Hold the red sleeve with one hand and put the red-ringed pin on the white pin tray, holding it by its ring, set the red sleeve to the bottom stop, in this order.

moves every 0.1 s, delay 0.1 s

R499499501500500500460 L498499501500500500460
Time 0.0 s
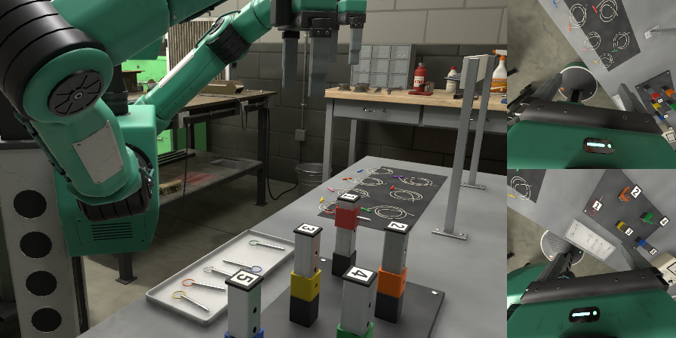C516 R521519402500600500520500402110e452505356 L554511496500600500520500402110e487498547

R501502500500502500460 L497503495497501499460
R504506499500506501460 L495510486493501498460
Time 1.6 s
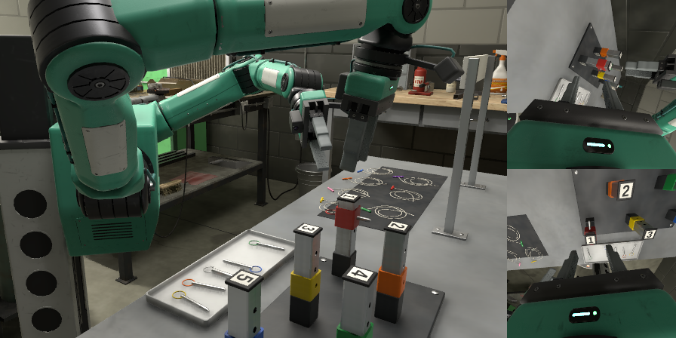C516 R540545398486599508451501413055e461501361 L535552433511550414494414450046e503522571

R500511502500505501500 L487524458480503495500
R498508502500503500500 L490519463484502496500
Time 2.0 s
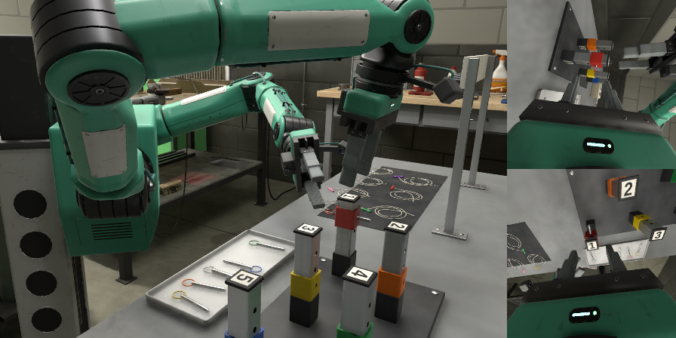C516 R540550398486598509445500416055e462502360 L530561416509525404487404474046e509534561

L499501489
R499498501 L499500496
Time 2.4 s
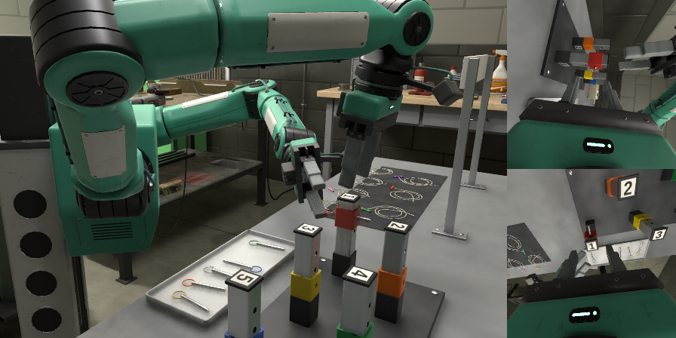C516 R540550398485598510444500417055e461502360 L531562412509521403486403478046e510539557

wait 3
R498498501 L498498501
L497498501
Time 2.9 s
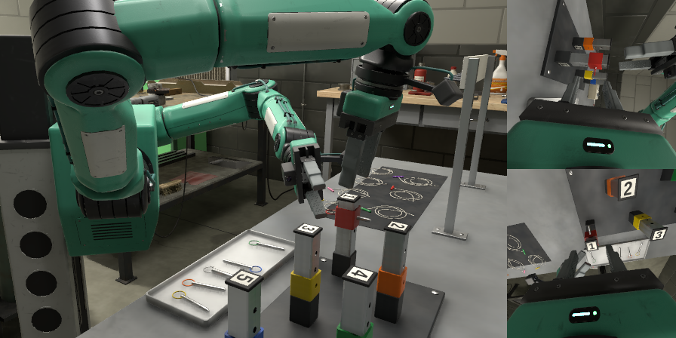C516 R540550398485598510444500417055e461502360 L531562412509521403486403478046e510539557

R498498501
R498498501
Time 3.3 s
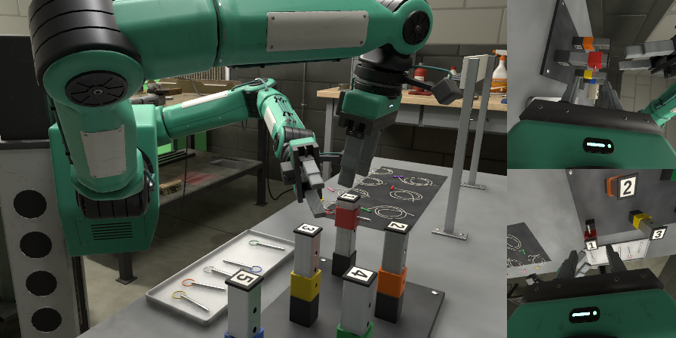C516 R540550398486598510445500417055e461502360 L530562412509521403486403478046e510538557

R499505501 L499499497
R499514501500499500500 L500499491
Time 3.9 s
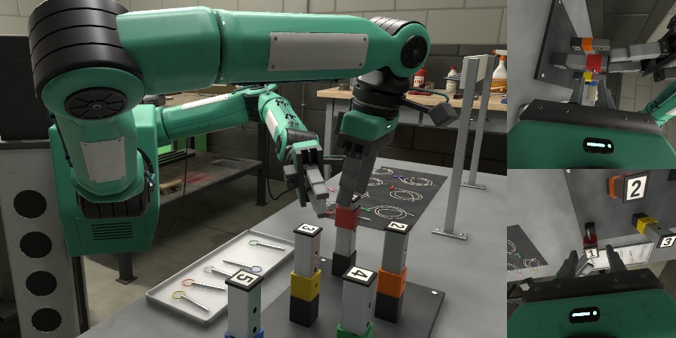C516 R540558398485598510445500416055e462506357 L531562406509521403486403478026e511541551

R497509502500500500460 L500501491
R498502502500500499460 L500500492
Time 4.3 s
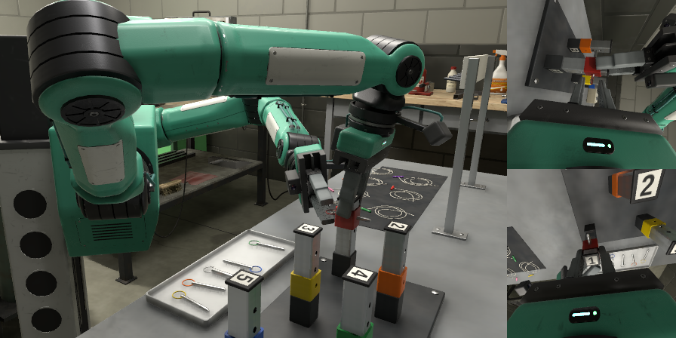C516 R539563399485598510445500416030e462507357 L532563401510520403485403479026e510541546

hold
L499499501500500500474
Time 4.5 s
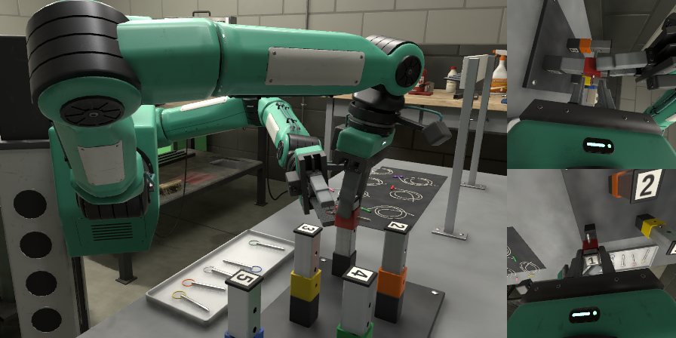C516 R539563399486598510445500416029e462507357 L532563400510520403485403479026e510541546

hold
L498499501
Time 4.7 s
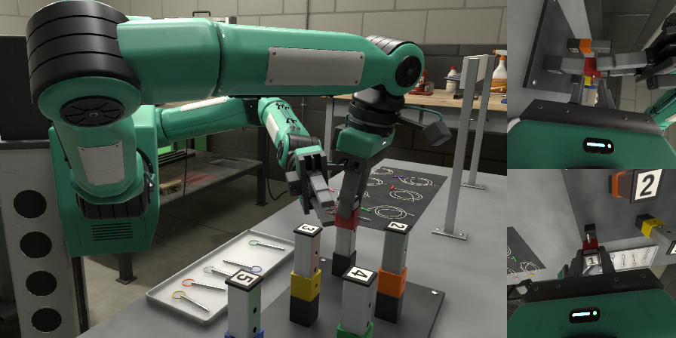C516 R539563399486598510445500416029e462507357 L532563401510520403486403479017e510542546

hold
hold
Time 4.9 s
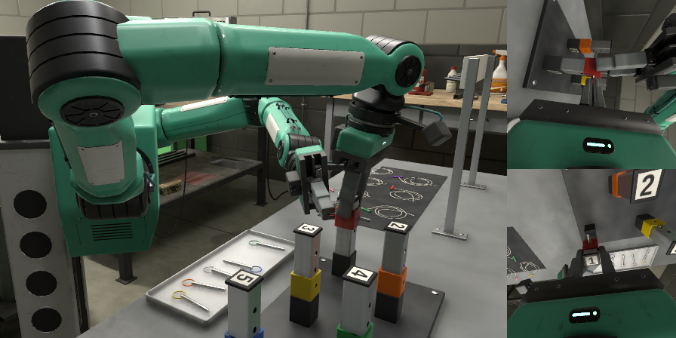C516 R539563399486598510445500416029e461507357 L532563400510520403486403479001e510542546

hold
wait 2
Le503512500
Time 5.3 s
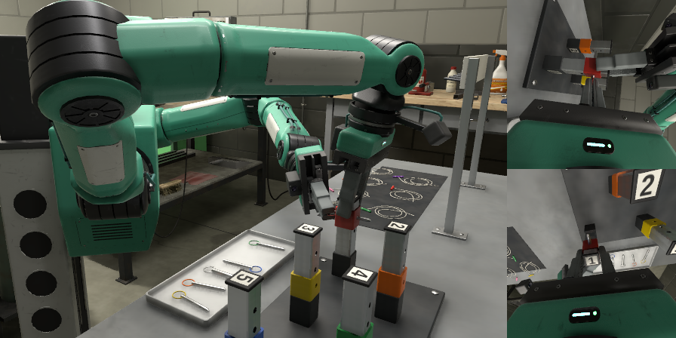C516 R539563399486598510445500416029e461507357 L532563400510520403486403479001e510541546

Le504518502
Le505524501
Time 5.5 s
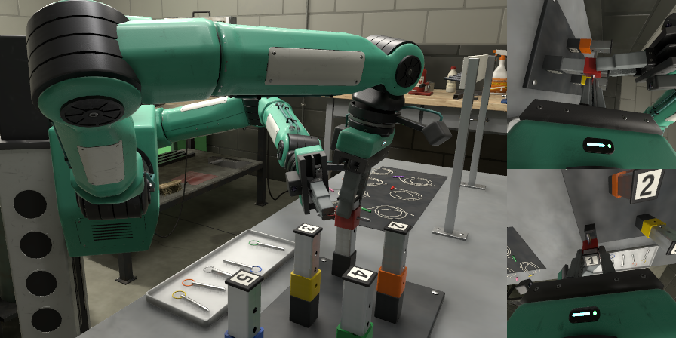C516 R539563399486598510445500416029e462507356 L532563401510520403485403479001e511543546

Le506531500
L496499502e505528501
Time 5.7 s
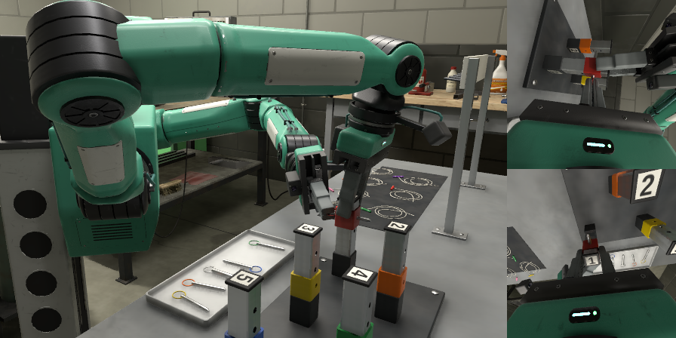C516 R539563399486598510445500416029e461507357 L532563401510520403485403479001e512546546

L492499505e502512505
L487499508e501503508
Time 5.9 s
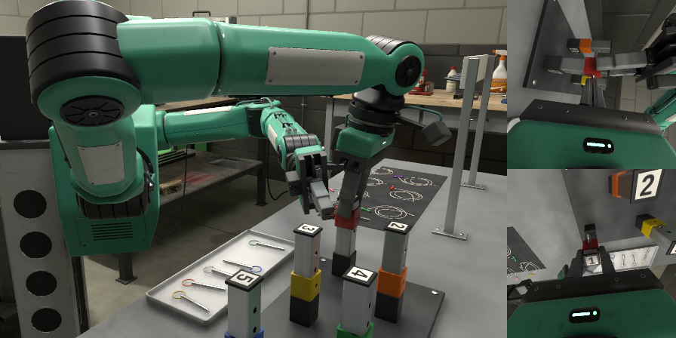C516 R539563399486598510445500416029e461507356 L532563401510520403486403479001e513552547

L485499509e502507507
L484499509e502509508
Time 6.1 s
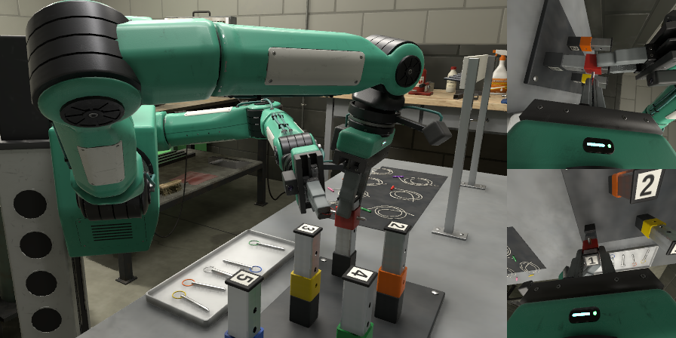C516 R539563399486598510445500416029e461507357 L530563402510520403485403479001e513552548

L485499509e501507509
L484499510e501509509
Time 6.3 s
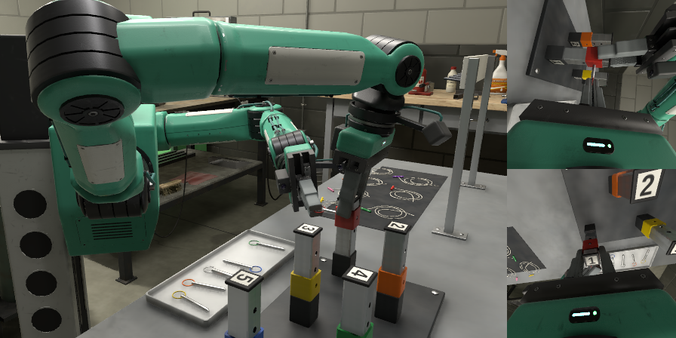C516 R539563399486598510445500416029e462507356 L527563404510520403486403479001e513554550

L481499511
L479500512502501499500
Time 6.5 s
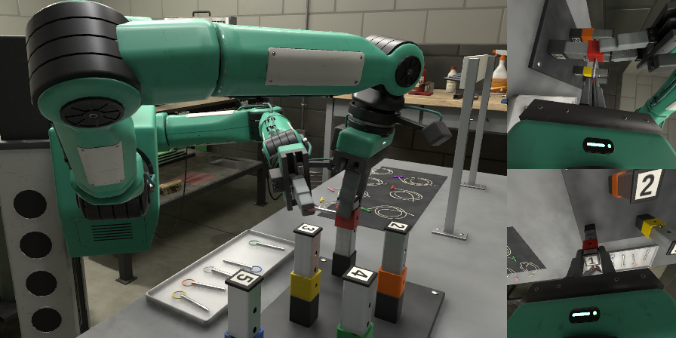C516 R539563399486598510445500416029e461507357 L524563406510520403486403479001e513556552

L479501512506502497500
L479503510512504494500
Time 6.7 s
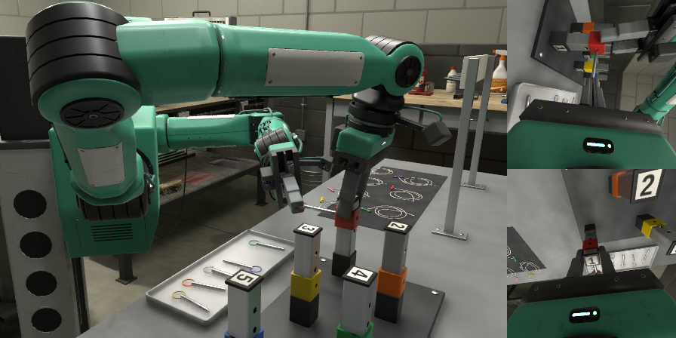C516 R539563399486598510445500416029e461507356 L520563408510521403485404478001e514559555

L479506509519507490500
L478507509524509487500
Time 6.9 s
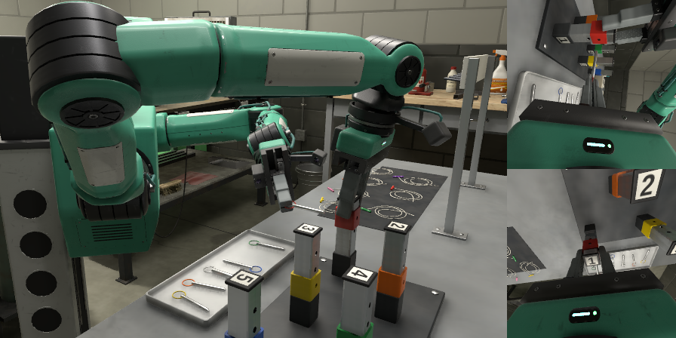C516 R539563399486598510445500416029e461507356 L516564411508529405481407470001e513552556

L478508510525509487500
L478511510526509487500
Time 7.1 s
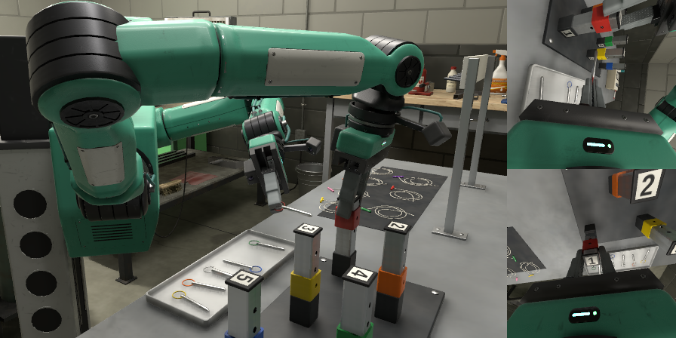C516 R539563399486598510445500416029e461507357 L511566412506544411469416456001e510537555

L478513510526509487500
L479517510525509487500
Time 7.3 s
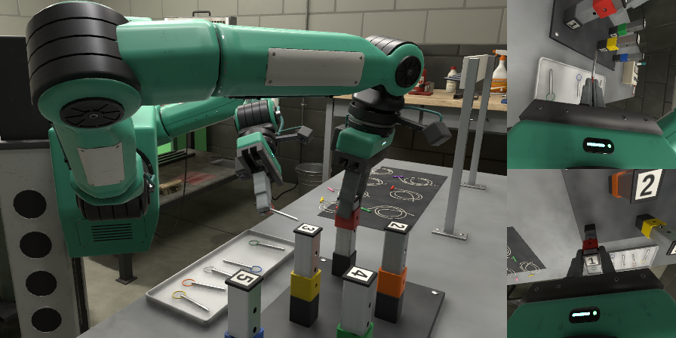C516 R539563399486598510445500416029e461507357 L507568414506560420458429443001e507531551

L480521510523508488500
L484521508518506490500
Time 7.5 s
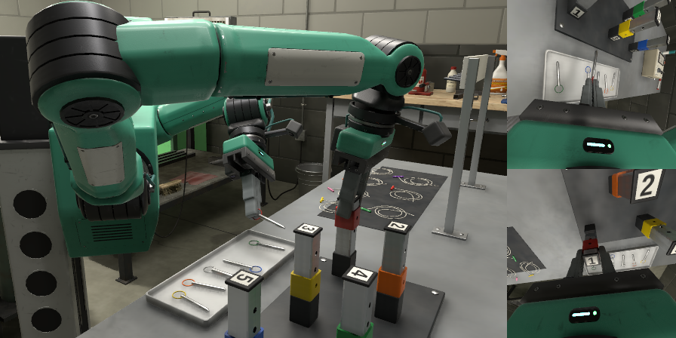C516 R539563399486598510445500416029e462507357 L502572416507573432448445435001e505525546

L488517506513504493500
L492510504508503496500
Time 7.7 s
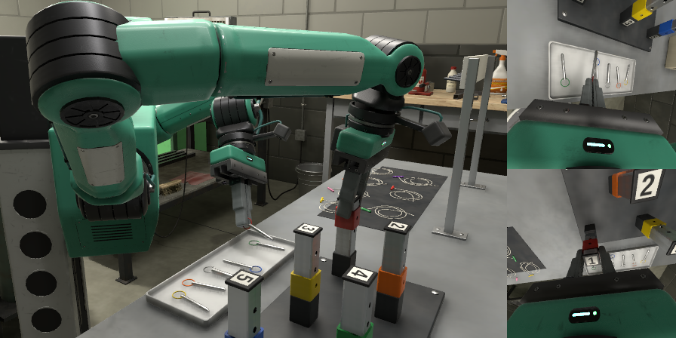C516 R539563399486598510445500416029e462507357 L499577418510582443441459431001e502522542

L496504502
hold
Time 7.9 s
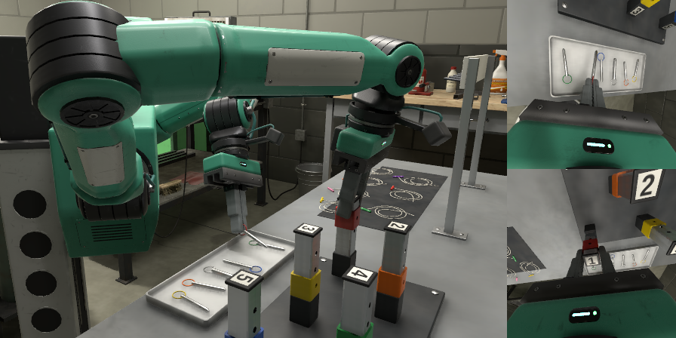C516 R539563399486598510445500416029e462507357 L497580419512585448438466429001e501521539

hold
hold
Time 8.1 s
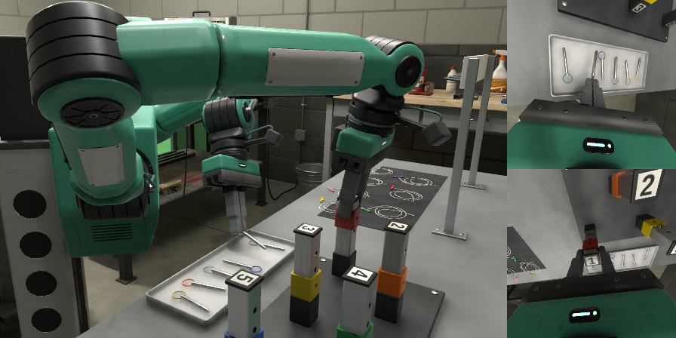C516 R539563399486598510445500416029e462507357 L497580419512585449438466429001e501521539

hold
L498503501
L496508502
L496510502e500499498
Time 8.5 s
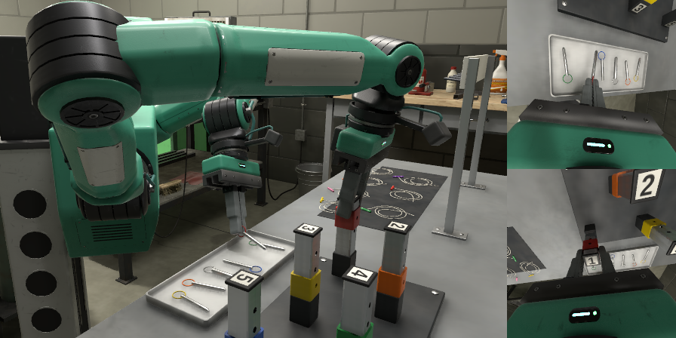C516 R539563399486598510445500416029e462507357 L497581419512585449438466429001e501521539

L497508502e500499497
L498506501
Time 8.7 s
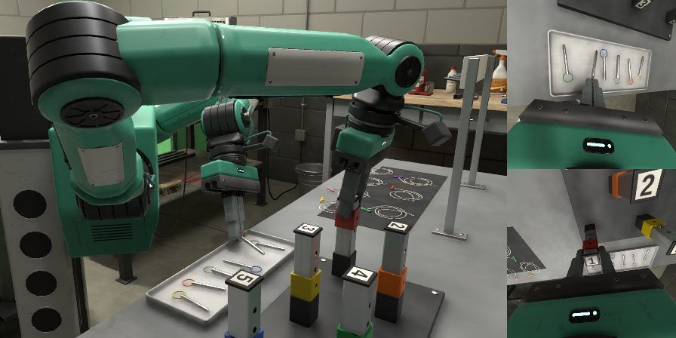C516 R539563399486598510445500416029e461507357 L496583419512585449438466429001e501521539

L499505501500500499522
L499502501
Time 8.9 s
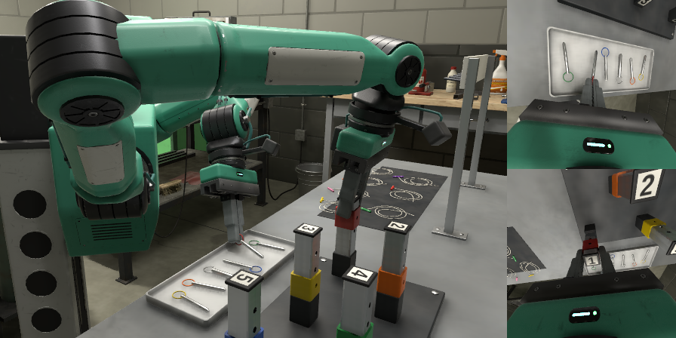C516 R539563399486598510445500416029e462507356 L496585419512585449438466429001e502521538

L498500501500500500500
hold
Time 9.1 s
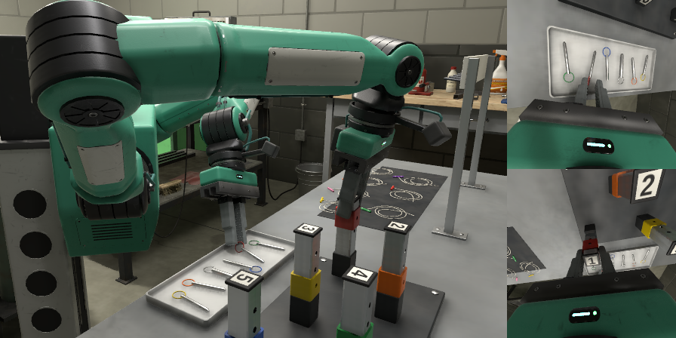C516 R539563399486598510445500416029e462507356 L496586419512585449437467429023e501521538

hold
hold
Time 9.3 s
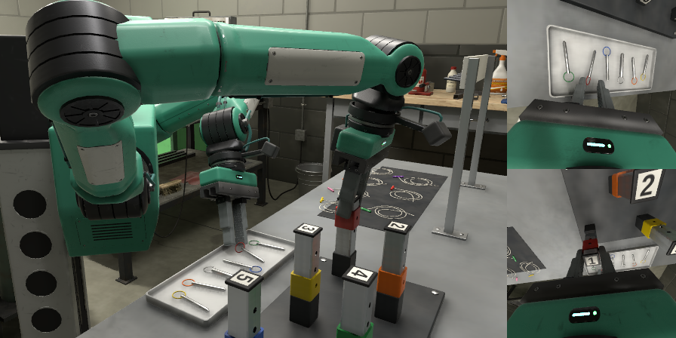C516 R539563399486598510445500416029e462507356 L496586419512585449438466429023e502521538

L499489502
L499478504
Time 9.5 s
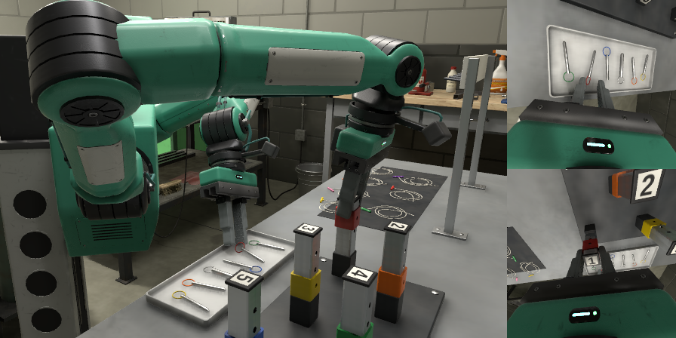C516 R539563399486598510445500416029e462507356 L496586419512585449438466429023e502521538

L498471506
L497467508
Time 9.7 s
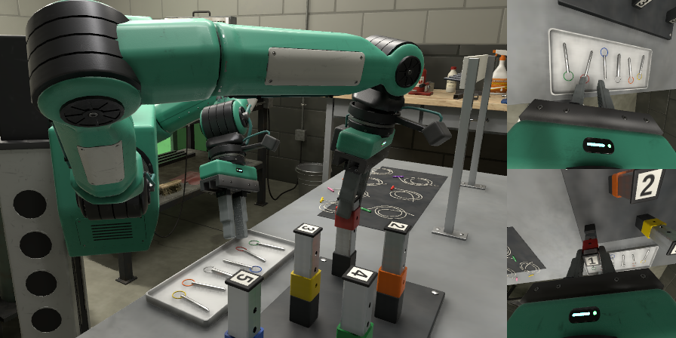C516 R539563399486598510445500416029e462507356 L496581420512585449438466429023e501520540

L497465511
R499500501 L496466512e494487512
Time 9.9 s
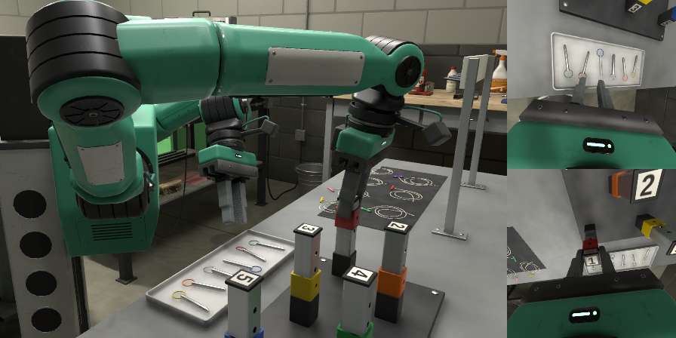C516 R539563399486598510445500416029e462507356 L495575422512585449438466430023e501518542

R499506501 L497474510
R499513501 L498482506
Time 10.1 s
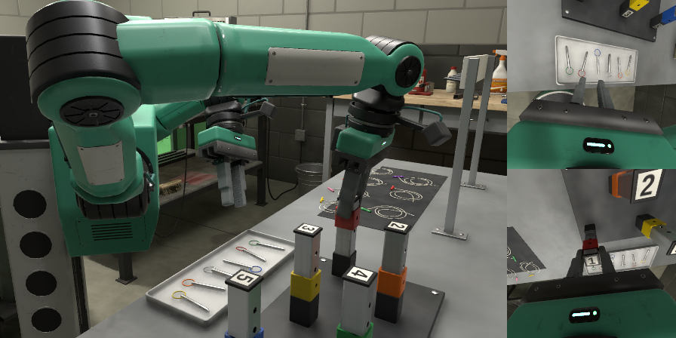C516 R539563399486598510445500416029e462507356 L495567424512585449437467429023e499515545

R499517501 L499491503
R499517500
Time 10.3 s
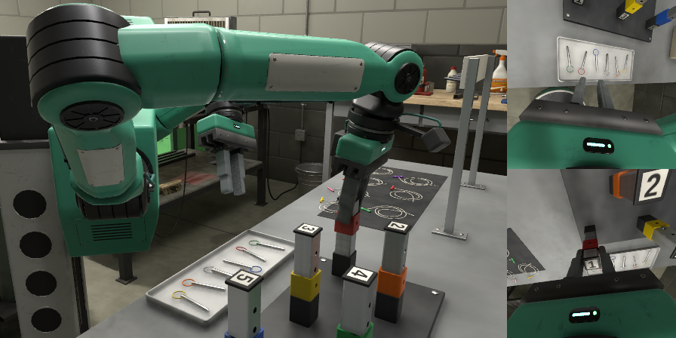C516 R539566399486599510445500416029e462508356 L495563426512585449437467429023e499513546

R499514500
R499510500
